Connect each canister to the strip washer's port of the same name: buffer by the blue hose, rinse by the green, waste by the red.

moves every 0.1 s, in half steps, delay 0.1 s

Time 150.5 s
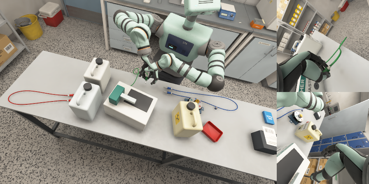C558 R519635352479590463582495443060t513503605i520575605m505575605e482616445 L528687395496598481598500480010t513473604i520450605m506450605e615643360

Li499506498m499508496
L502496502500502500500
hold
hold
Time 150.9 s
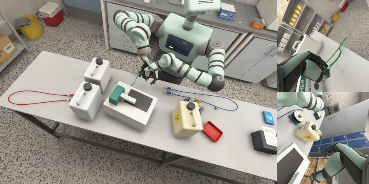C558 R518635352479590463582495443060t513503605i520575605m505575605e482616445 L528687395496598481598500479010t514473604i520450605m506451605e615643360

B500494500
B500484500
B500472500
B500462500
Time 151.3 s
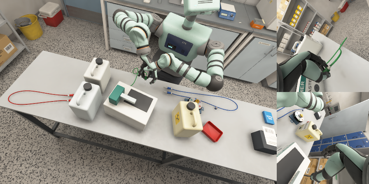C558 R516635353479590463582496443060t513503605i520575605m505575605e479616446 L525687396495598482598501479010t514473604i520450605m506451605e613643361

B501453501
B501446501
B500440500
B500437500
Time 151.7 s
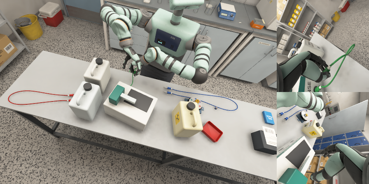C558 R495635365479590463582495444060t513503605i520575605m505575605e461616456 L504687407496598481598500479010t514473604i520450605m506451605e595643371

B501436501
B501437501
B500439500
L504498500 B500444500
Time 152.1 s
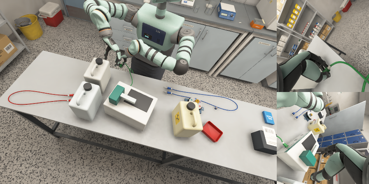C558 R470635378479590462583495444060t513503605i520575605m505575605e436616468 L479687420496598481598500479010t514473604i520450605m506451605e571643384

B501451500
B501460500
B500470500
B500481500
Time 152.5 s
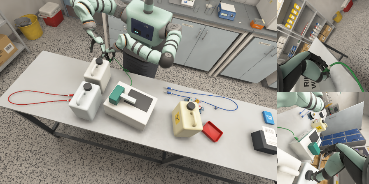C558 R451635388480590462583495444060t513503605i520575605m505575605e417616479 L461687430496598481598500479010t514473604i520450605m506451605e551643394

B500492500
hold
hold
hold
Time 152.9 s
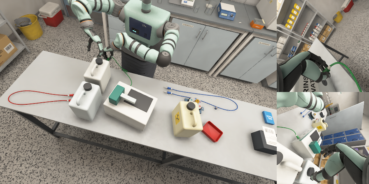C558 R450635389479590462583496444060t513503605i520575605m505575605e413616481 L459687431496598481598500479010t514473604i520450605m506451605e547643397

hold
hold
hold
hold
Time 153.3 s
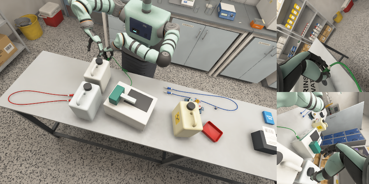C558 R449635389479590462583495444060t513503605i520575605m505575605e412616481 L459687432496598481598500479010t514473604i520450605m506451605e547643397

hold
hold
R502506502506500497500 L501512512
R498514502513500491500 L499530522t500486495m499507497
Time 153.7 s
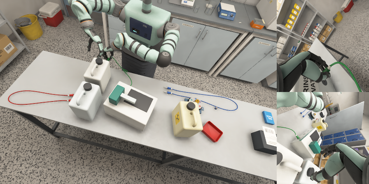C558 R450635389480591463583496444060t513503605i520575605m505575605e412616481 L459687432496598481598500480010t514473604i520450605m506451605e547643397

R498520502519500488500 L498542514
R498526502524500487500 L498548504
R498530502528500487500 L498538496
R500530502528500487500 L501522494
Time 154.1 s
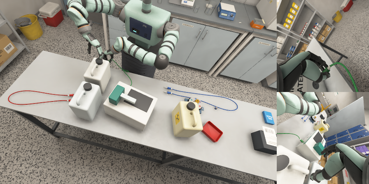C558 R449641390489597478582497443060t513503605i520575605m505575605e414619478 L458697434496598481598500479010t513473604i520451605m505450605e545649397

R500532502524500487500 L502508498
R500536502521500488500 L502500502
R500536504517500492500e511532475
R500534504511502495500
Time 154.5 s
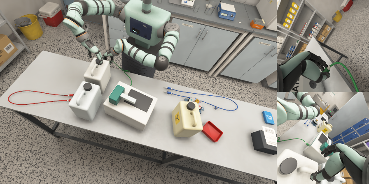C558 R449649390498600496582500443060t513503605i520575605m505575605e417623473 L458700433496598481598500479010t513473604i520451605m505450605e545652397

R500526502
R502516502
R502506502500500500500
hold
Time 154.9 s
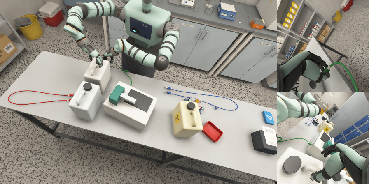C558 R449655390500600500582500442060t513503605i520575605m505575605e417627471 L458700433496598481598500479010t513473604i520451605m505450605e545652398

hold
R492512503 L493496495504504498500
R484530502500498500500 L483496488508508499500
R488544503 L485496486506506499500t502485495
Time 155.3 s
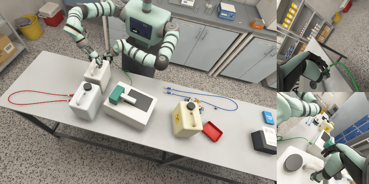C558 R447657390500600500582500443060t513503605i520575605m505575605e416629472 L457699432496599484597500477010t513473604i520451605m505450605e545652398

R496550502 L493496489t502483494i498507498m500508496
R500542502 L498496496t502485495
R502530504 Lt502486496i499506498m500507497
R504518504 Lm499507497
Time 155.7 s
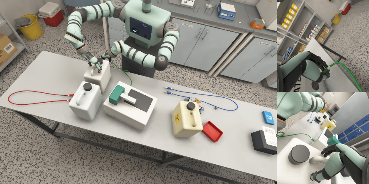C558 R446667390500600500582500443060t513503605i520575605m505575605e414635472 L455699430497599486597500476010t513473604i520451605m506450605e545652398

R504510502
R502510502
Rt501501500m501501501
hold
Rm501502501 L500498500
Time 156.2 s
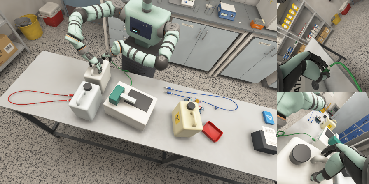C558 R446668390500600499582500443060t512502604i520575605m505574605e413636472 L455699430497599485597500476010t513473604i520451605m505450605e545652398

Rt501502500
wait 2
Rt501503501m500503502 L500498498
hold
Rt501504501m500504502
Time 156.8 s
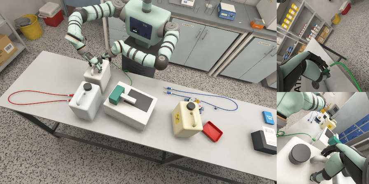C558 R446668391500600499582499443061t513501605i520576605m506574605e413636472 L455699430497599485597500475010t513473604i520451605m505450605e545652398

hold
Rm499505501
R502512498t500505500m499506501
R502516498
R502522498
R502526498t500506500m499507501
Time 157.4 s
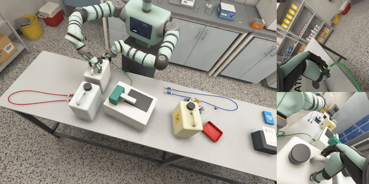C558 R446668391500600499582499443061t513501604i520576605m506574605e413636472 L455699431497599485597500476010t513473604i520451605m505450605e545652398

R502530496
R500530496t501507500m499508501 L500498498502500500500
Rm499509502
Rt501508501m499509502
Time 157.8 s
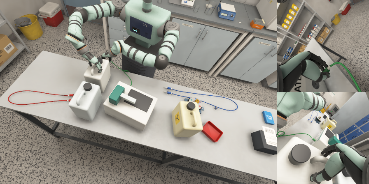C558 R446668391500600499582499443061t512501604i520576605m506574604e414636472 L455699431497599486597500475010t513473604i520451605m505450605e545652398

Rt501508501m499509502
Rt501509501i500500501m499510502
R501532494 L499500494
R501534494t501510501m498511502 L495500491500498500500
Rm498512502 L495500489502496500500
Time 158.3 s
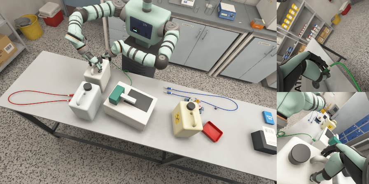C558 R446668391500600499582499443061t513501604i520575606m506574605e413637472 L455699431497599486597500476010t513473604i520451605m505450605e545653398

Rt501511501 L495500489502496500500
L497500488
Rt501512500m498513501 L498500486
L500500486
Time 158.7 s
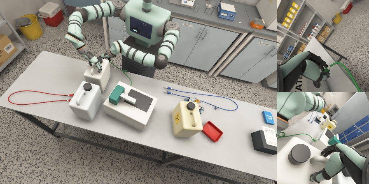C558 R446668392501600499582499443061t513501604i520575606m506573605e413637472 L453699430497599486597500478010t513473604i520451605m505450605e544653398

Ri499501499m498514501 L499500488
Rt500513500 L499500488
Rt500514500m498515501 L499500488
L499500488
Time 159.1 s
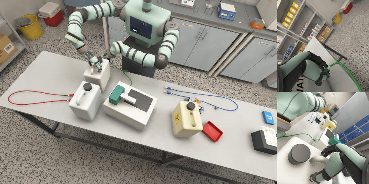C558 R445668392500600499582499443062t513500604i520575605m506573605e413637472 L453699429497599486597500478010t513473604i520451605m505450605e544653398

Rt500515500m497516501 L501500488t503484495i499507498m499508497
Rt500516500m497517501 L502500486t503482494m499509496
Rt499517500m496518501 Lt504480493i498509497m499511495
Rt498517500 L502502486t504481493
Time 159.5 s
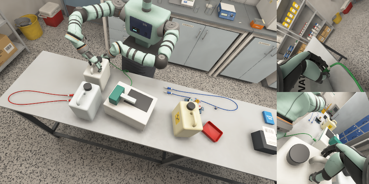C558 R445668392500600499582499443062t515500604i520575605m505574605e413637472 L453699428497599486597500478010t512472604i521451606m505449606e545653398

Rt497517500m497517501 L502500484m500512494
Rt497516500i500503500m498515501 L504500482
Ri501501500 L502504482
Rt497510500i501500500m499516501 L498504482
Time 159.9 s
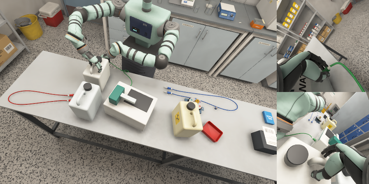C558 R445668392500600499582500443055t514508604i519576605m504576605e414636472 L453699427497599486597500477010t513471604i521450606m506448606e545653398

Rt497507500 L503500492502500500500
Rt497504501m500517501
Rt497501501
Rt497499501m501519500
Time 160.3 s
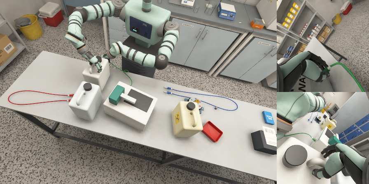C558 R445668392500600499582499443050t514512605i520576605m504574606e414636472 L453699427497599487597500477010t512471604i520450606m506448606e545653398

Rt496498500m501519500
Rt496498500
Rt495497500m502515500
Rt495497500m503513500
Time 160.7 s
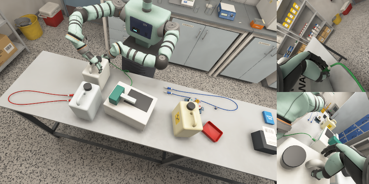C558 R446668391500600499582499442057t514508605i520576605m503581606e414636472 L453699428497599487597500477010t512471604i520450606m506448606e545653398

Rt494496500m503510500
Rt494496500m503506500
Rt495496500m501490500
Rt498502500i500497500m499498499 Lt505483494i498510496m498514494
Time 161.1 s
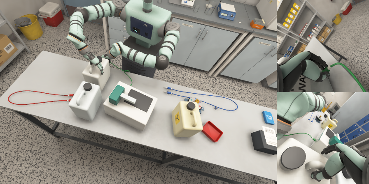C558 R447668391498600501582502443065t513505605i520576605m506590606e414636471 L454699427496599487597501477010t512471604i520450606m506448606e545653398

Rt500510500i499494501m499496500
R488528501t500512499i499492500m499498500
R489516505496500496500t499509500 L493500495498502500500
R491504507t499508500 L490500497496504500500
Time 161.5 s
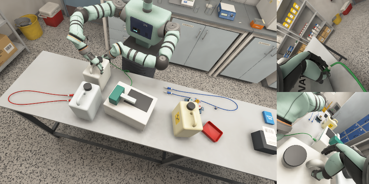C558 R447668391498600501582502443060t514510604i520578605m506587605e415636471 L454699427496599487597500476010t514473605i521451605m505450605e545653398

R491500507t499508500i500488501m500495501 L492500499496504500500t502481493m500510495
R491498507496498496500t500509499i499487500m500493500 L494498501
R487498511498492498500t500508499i500490500m500492500 L496498502498500500500
R484500512498486500500t500509499i500491500m500489500 L500500500t500480493m500508496
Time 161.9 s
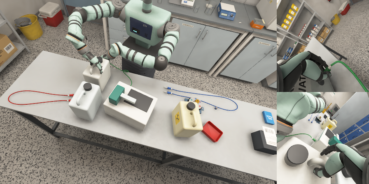C558 R446668391500600500583500444046t513518604i520568605m506585605e413636473 L452700426496599485597500474010t516474605i521451605m505452605e544653398

R487500511500484500500t500509498i500492499m500490500 L498502498
R487498509502486500500t501510498i500492499m500490500 L496502498
R491500507502490500500t501510498i499492499m500490500 Lt499480492
R498500504t501509498i499493499m500492499
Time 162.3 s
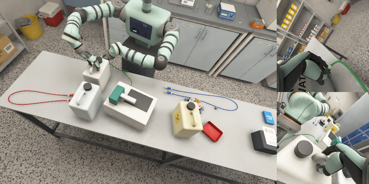C558 R442668393500600500588500453025t514529602i520558604m506573605e412637473 L452700426496599485597499474010t516474605i520451605m506452605e544653398

Rt500509498i499493499m500492499 L500500500
Rt500507498i500494499m500493499
R502496502t500506498i500494499m500494499 L502498502
Rt500505498i500495499m500495499
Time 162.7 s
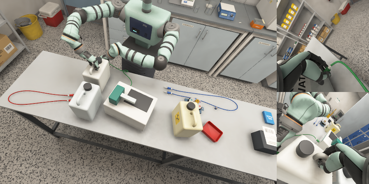C558 R442668394500600500589500454006t514538600i519550603m505565604e413637473 L452700425497599485597499474010t515473605i520451605m506452605e544653398

Rt499488505i501504502m500499501 Lt498486495i498506498m499505497
Rt499490505i501502502m500497501
Rt499493504i501501502
Rt499500502i500498501m500496501 Li499506498m499506498
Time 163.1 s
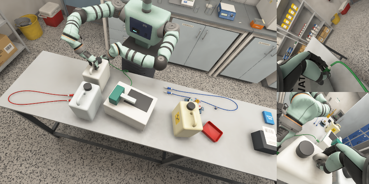C558 R442668394500600500589500454012t513531604i520551605m505561605e413637473 L452700426496599485597499474010t514473604i520451605m506451605e544653398

Rt500503500i500496500m500496500
Rt500504500i500498500m500496500
Rt500505500i500501500m500495500
Ri500501500m500495500
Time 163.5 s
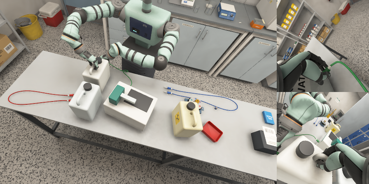C558 R442668393500600500589500454007t513534604i520549606m505556605e413637473 L452700426496599485597499474010t514473604i520450606m505450605e544653398

Rm500495500 Lt498485496i499507498m500507497
Rt500494500 Lt498486496
R502496498t500486500i500507500m500504500
R503494494t500493500i500500499m500498500
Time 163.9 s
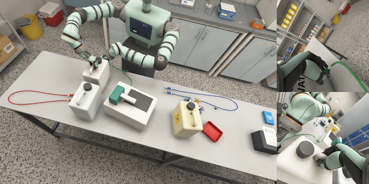C558 R442668393500600500589500454004t513534605i520551606m505551605e413637473 L452700426497599485597499474010t514473605i520451606m506451605e544653398

Rt500505500i500499500m500495500
Rt500506500i500499500m500495500
R502496502t500507500i500501500m500495500
Rt500505499m500495500
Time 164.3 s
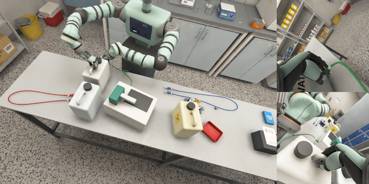C558 R442667392500600500589500454004t513533605i520552605m505548605e414637472 L452700426496599485597499474010t513473605i520451606m506450605e544653398

Rm500495500
Rt501510496i499495499m499496498
R502502502t504529484i498484495m498487492
R502508502t508542466i496476488m498479484
